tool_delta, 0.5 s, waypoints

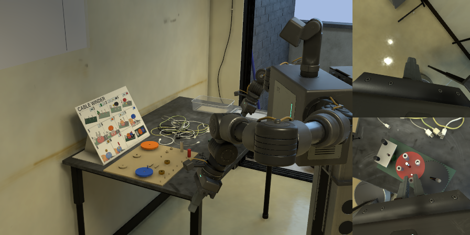R 340 831 2216, -43 90 -3, -4 1 100, 12. L 52 722 1178, -42 91 -5, -12 0 99, 0. Base. Camera 925, 0 34 94, 100 0 0

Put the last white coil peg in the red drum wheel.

R510500508500500500488 L500500500 B500500500
